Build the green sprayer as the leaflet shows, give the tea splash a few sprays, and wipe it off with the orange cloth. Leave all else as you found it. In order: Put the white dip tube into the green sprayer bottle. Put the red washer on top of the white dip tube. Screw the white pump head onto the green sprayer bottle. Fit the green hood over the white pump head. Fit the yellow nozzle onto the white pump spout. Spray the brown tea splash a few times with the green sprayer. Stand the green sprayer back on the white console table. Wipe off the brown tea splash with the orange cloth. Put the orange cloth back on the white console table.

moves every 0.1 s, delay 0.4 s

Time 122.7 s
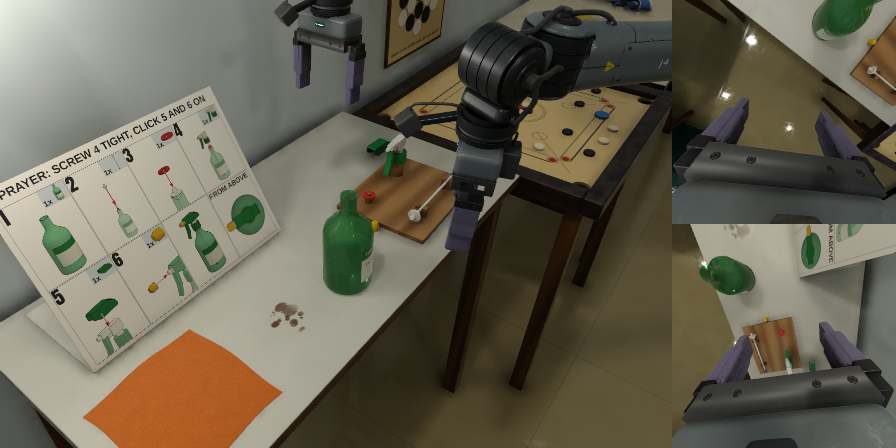C539 R494608469495600493420501560094e492511543 L539616392496600507525494597094e627565413

hold
B500500497
B499500488
B497500476
B496501463
B496501453
B495501444
B494502436
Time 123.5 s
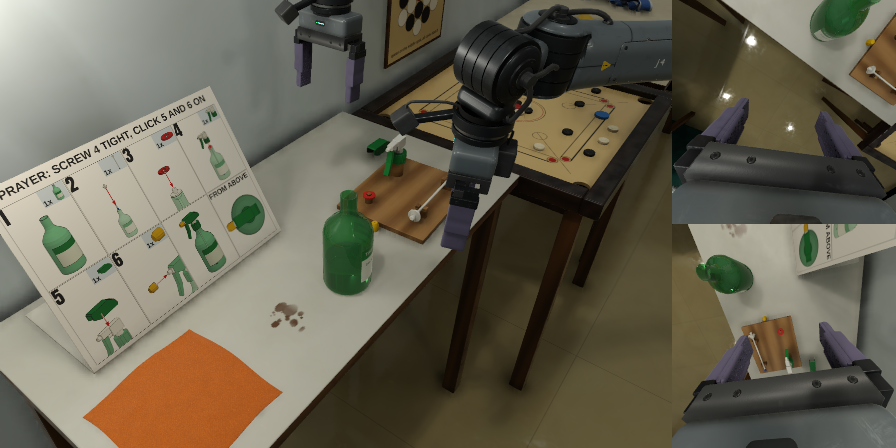C539 R495608472495600493421501562094e494511544 L537616394496600507528494596094e626565413

B493502430
B493502427
B493501425
B493501424
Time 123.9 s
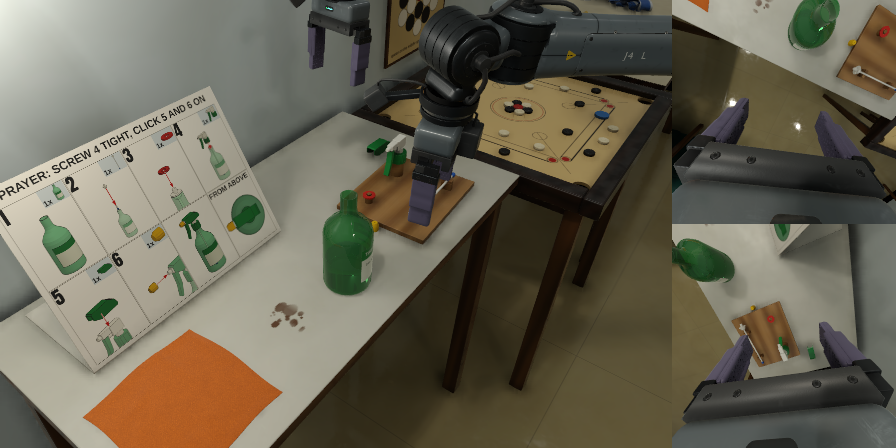C539 R499608490494600493432501573094e508511561 L529616407497600507542495591094e621565412

B493502426
B493502431
B494502437
B495501445
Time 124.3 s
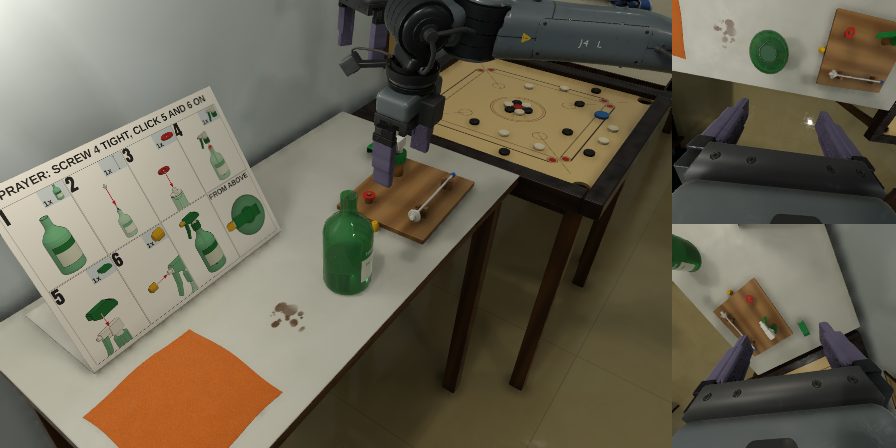C539 R513608520493600495452501588094e543511587 L521616431499600508564494577094e610565413

B496501454
B496501464
B497500475
B499500488
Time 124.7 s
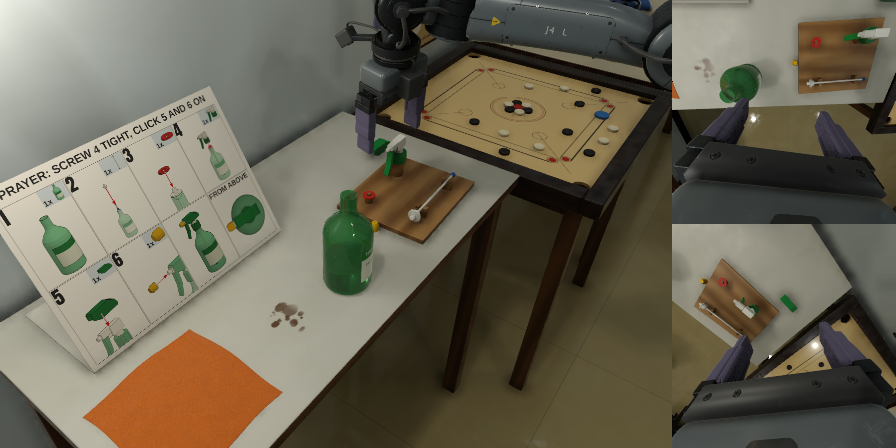C539 R529608539492600497471501596094e571511599 L519616450501600508578494563094e602565415

hold
hold
hold
hold
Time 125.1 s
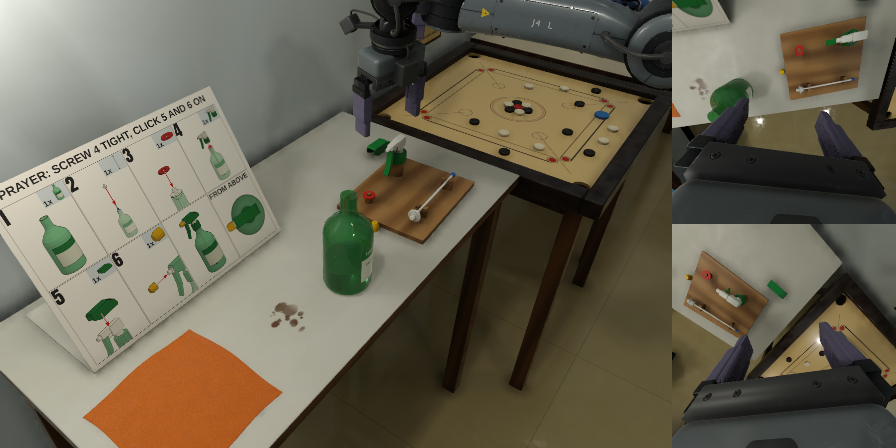C539 R537608546492600497478501598094e583511603 L520616459501600508582494556094e600565417

hold
R500501498500499500460 L500500499500502500500
R501504486500496501460 L501498497499511502500
R501508472500493502460 L503496494498521504500
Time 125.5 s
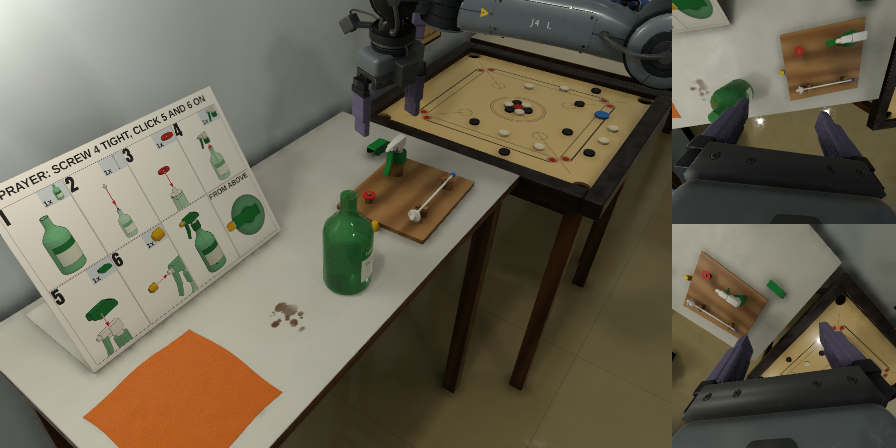C539 R536608545492600497478501598094e583511603 L520616458501600508582494556094e600565417

R501510465500492502460 L504495492498526505500
R500510465500491502463 L503495493498527505500
R500509467500491502500 L502495494498527504500
R501509466500491502500 L502495493498527504500
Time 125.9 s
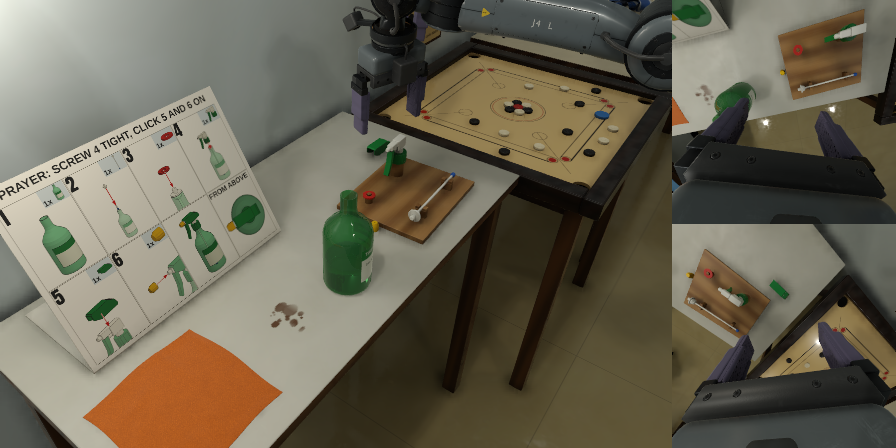C539 R537610540490599497473500596077e584518600 L520615457499600506591498542094e601566414

R501510466500491503500 L502495493497527504500
R501510466500491503500 L503496493497527504500
R501510467500491502500 L503496494497526504500
R501509467500491502500e499524477 L503495493496526504500
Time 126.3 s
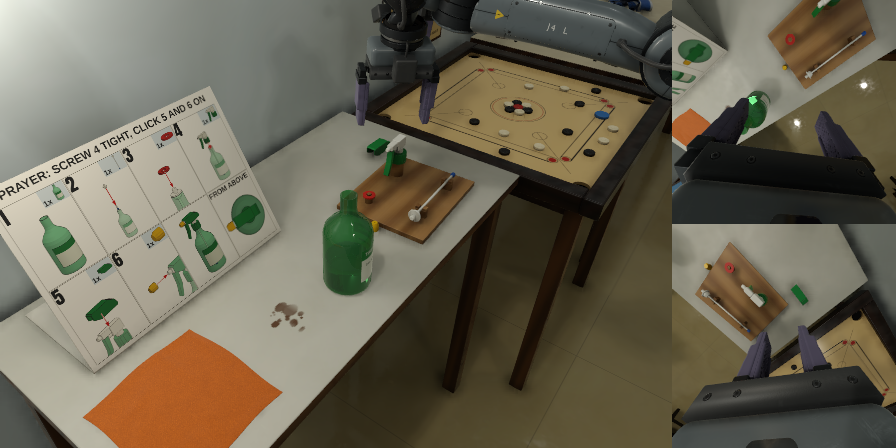C539 R537614524488599496460499592040e582533591 L521612454495600504600505502094e604567410

R501509467500491502500 L503495493495526503500
R501510466500491503500 L503495493495526503500
R500510467500491503500 L502495493496526503500
R501509467500491503500 L503495494495526503500
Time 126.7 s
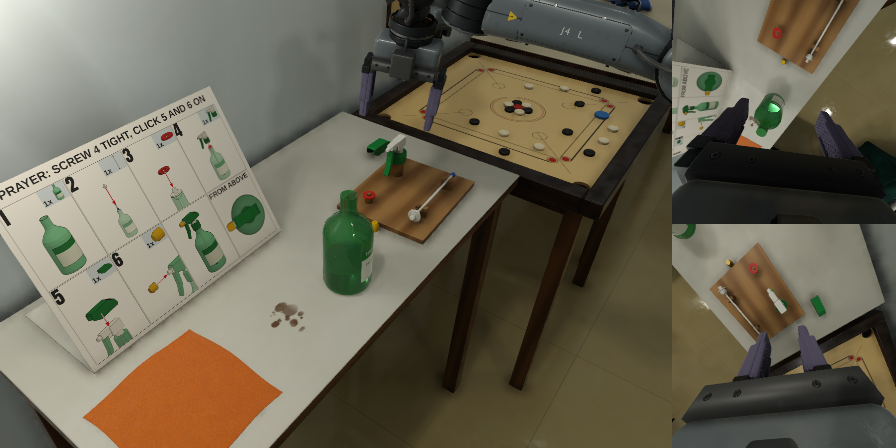C539 R537618512485599494449498586040e581542584 L522611451490599502593510466094e606568408

R500509467500492503500 L503495494494527503500
R500509466500492503500 L503496493494527502500
R500509466501491503500 L502495493494526502500
R500510467501491503500 L502495493494526502500
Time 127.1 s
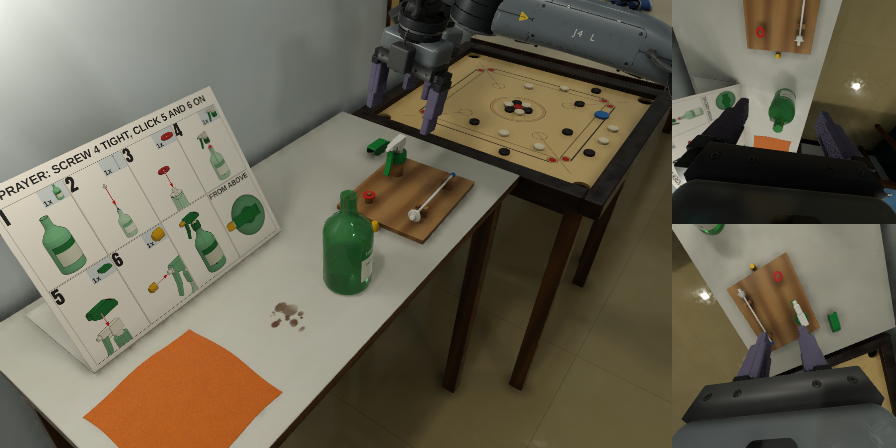C539 R537623497482598492438495578040e580550574 L524608448486599500572510431094e609568404

R500510467500491503500 L503495493494526502500
R501509468501491503500 L503495494493525502500
R501509467501491503500 L503495493493525502500
R500508467501491502500 L503494497493527502500e504500499
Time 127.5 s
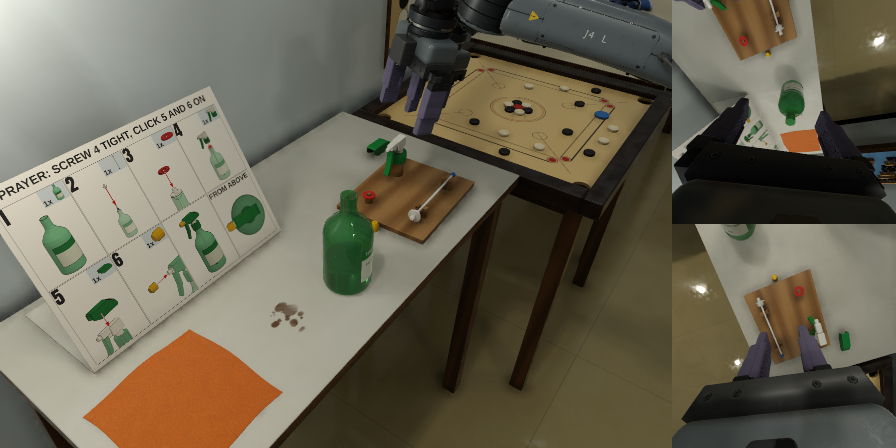C539 R538628480479597490427491568040e574556563 L525606445481598497533504406094e611568400

R499507479 L505493503492528502500
R497505489507497499500 L506493505492527502500
L506492504491527502500
L505491502491527502500
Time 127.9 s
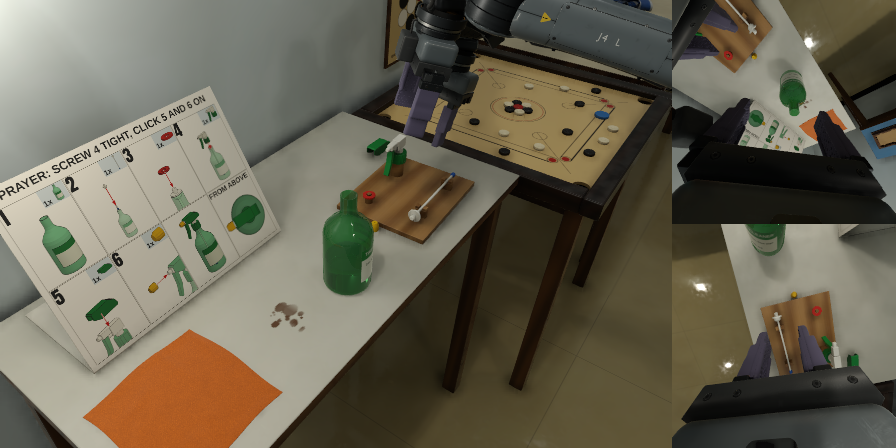C539 R538631467475595483420489559040e564554559 L526604439477597495495493400090e613569397

L506493500490527502500
L509496500489528501500
L509496498489527502500
L505495491489526501500
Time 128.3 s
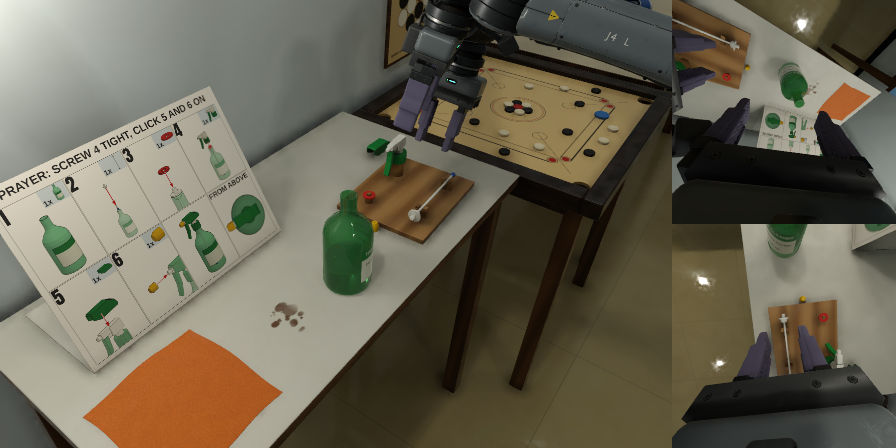C539 R539631467474595483415485550040e560552560 L526601437472596493458481411091e614568396

L500494494490526501500
L502495495489525501500
R501500500 L503495493489525500500
L502495493489524500500e503501502
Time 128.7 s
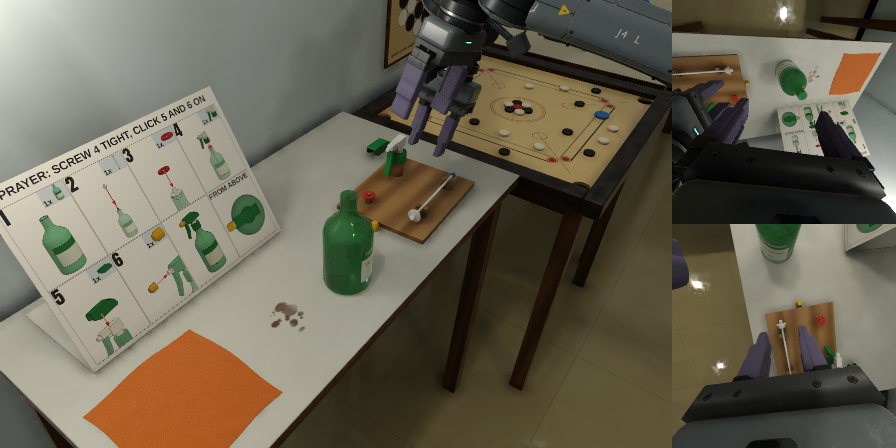C539 R538632464475596487418486556040e564557554 L529599436467594490427468439094e615568393

L503495494489524500500e503501500
L503495493488524500500e502500498
L503495493487524500500
L502495493487524499500
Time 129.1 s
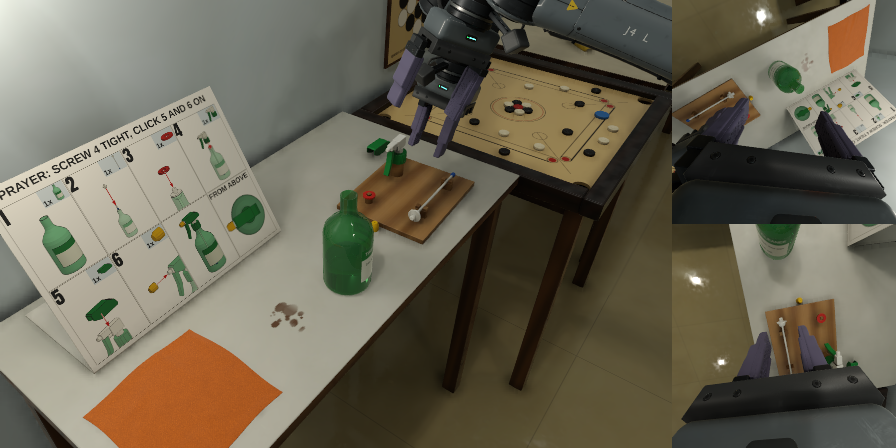C539 R538632464476596489419486556040e565557553 L530597433463592489412462472094e616568392

L502495493487524499500
L503495494487523499500e502499492
L503494493487523499500e502498488
L503494493487523499500e502498490
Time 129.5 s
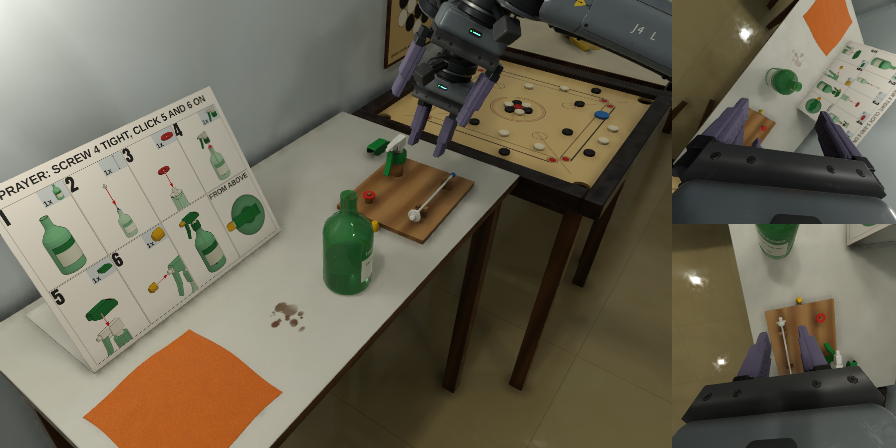C539 R538632464476596489418486556040e565558553 L531595430458590486410461519094e617568391

L503495493486523499500e501497487
L503495494486523499500e500497486
L503495493486523498500e501497488
L503495494485523498500e500497486
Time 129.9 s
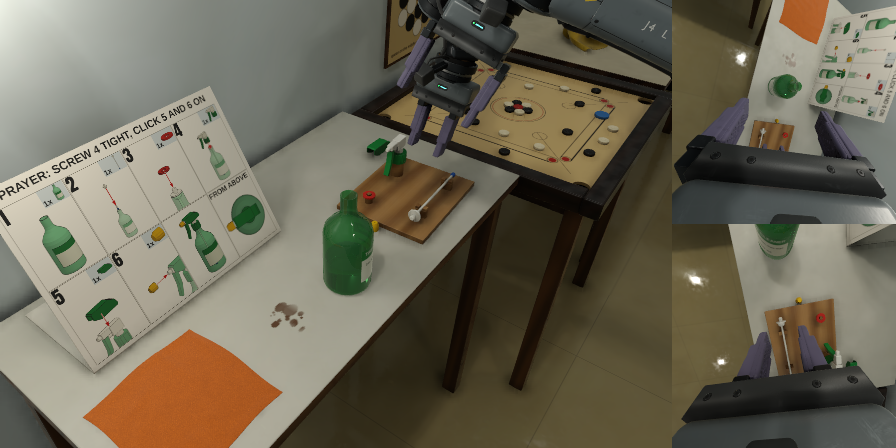C539 R538632464476596489418486556040e565558553 L532593427455588484421468553094e618568388

L503495493485523498500e500497487
L502495493487521499500e500497487
L502497497492513499500e499497491
hold
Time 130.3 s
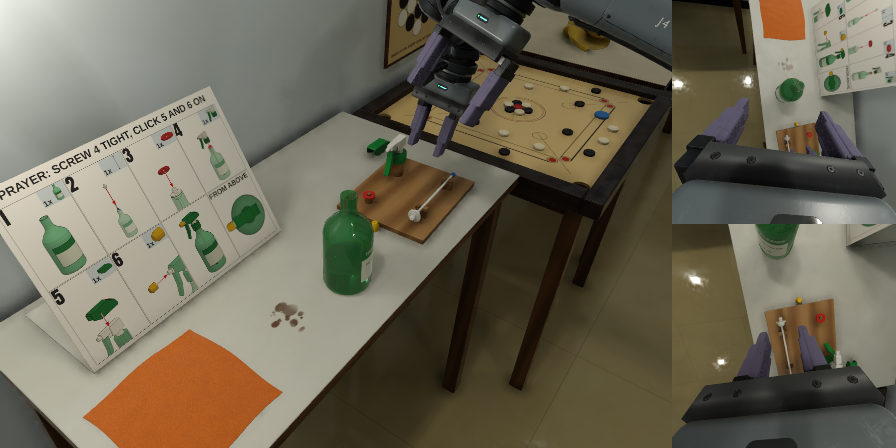C539 R538632464476596489418486556040e565558553 L534590425451585482445485582094e618567383

hold
hold
hold
R500504500e502505501 L500504500e500504500
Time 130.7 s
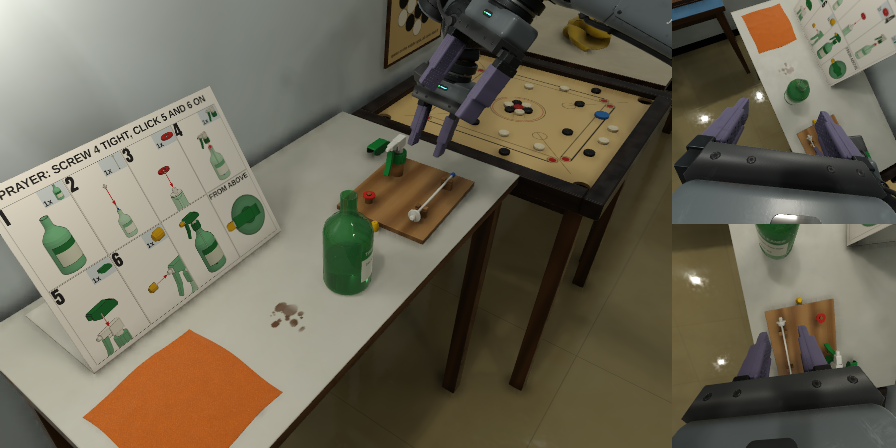C539 R538632464476596489418486556040e565558553 L535589423448583482467500594094e618565377

R500511500e502512501 L500511500e500511500
R501518500e501518501 L500518500e499517499
R500523500e498519501 L500523500e496519496
R500525500e497519501 L500525500e495518495
R499522500e499519501 L500522500e497519497
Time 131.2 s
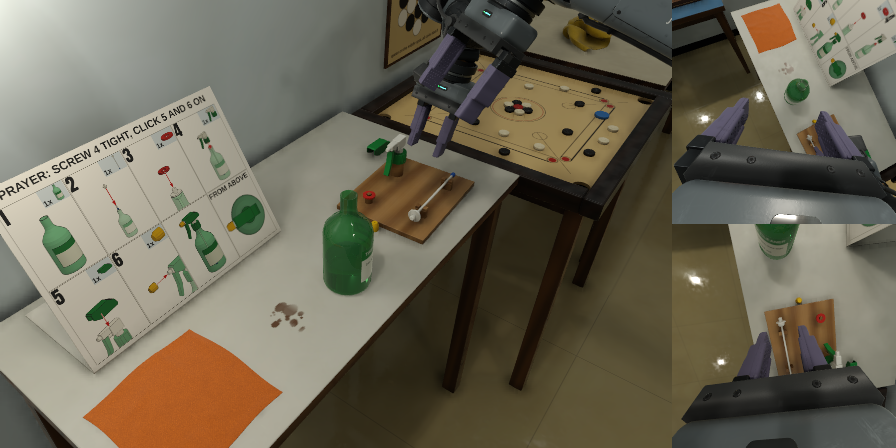C539 R538634464476596489418486556040e566560553 L535590423448583482467500594094e618567377

R499519500e500519501 L500519500e500520500
R500518500e500519501 L500519500e501520501
R500518500e500519501 L500519500e500520501
R500519500e500519501 L500519500e500520500
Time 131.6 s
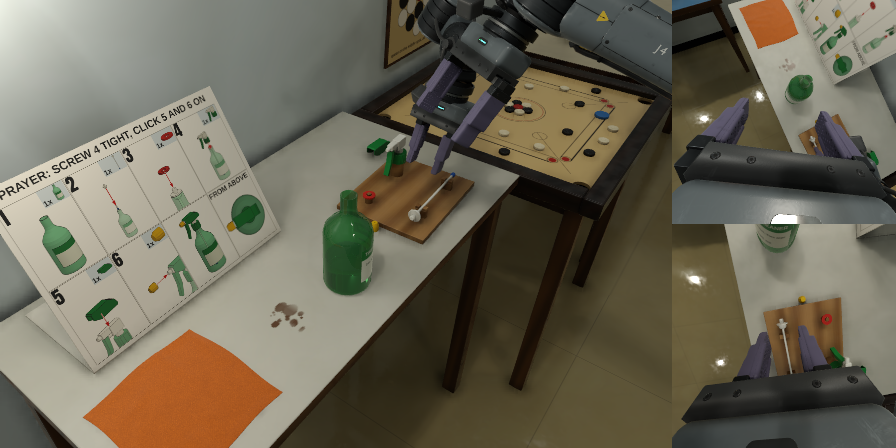C539 R538644464476596489418486556040e565568553 L535600423448583481467500594094e616575375

R500519500e500520501 L500519500e500520500
R500519500e500520501 L500519500e500520501
R500518500e501520501 L500518500e502521502
R500513500e504521501 L500513500e505522507
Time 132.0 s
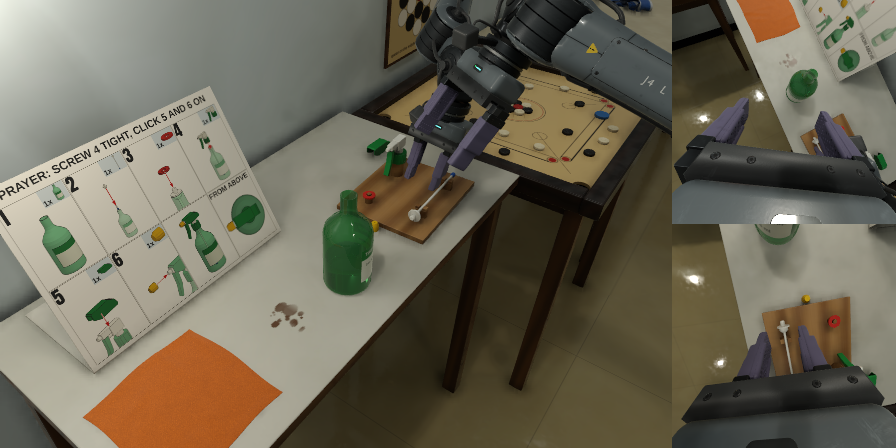C539 R538652464476596489418486556040e565577553 L535609423448583482467500594094e616584375

R500506500e503513500 L500506500e505514506
Re501503500 Le501504502
hold
hold
